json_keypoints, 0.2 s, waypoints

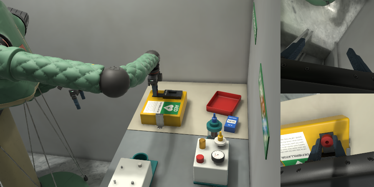R 769 -4 891, 0 0 -100, 32 95 0, 28. L 327 157 810, 12 -8 -99, 18 98 -6, 110. Camera 613 -1439 1774, 4 85 -52, 99 -12 -12
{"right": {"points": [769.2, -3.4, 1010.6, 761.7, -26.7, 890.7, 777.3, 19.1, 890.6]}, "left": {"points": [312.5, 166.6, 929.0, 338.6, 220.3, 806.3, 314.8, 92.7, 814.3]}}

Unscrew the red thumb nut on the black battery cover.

{"right": {"points": [768.1, -1.9, 1010.1, 769.8, -12.2, 890.1, 766.2, 7.5, 890.0]}, "left": {"points": [312.3, 166.7, 929.0, 338.5, 220.3, 806.3, 314.7, 92.8, 814.4]}}
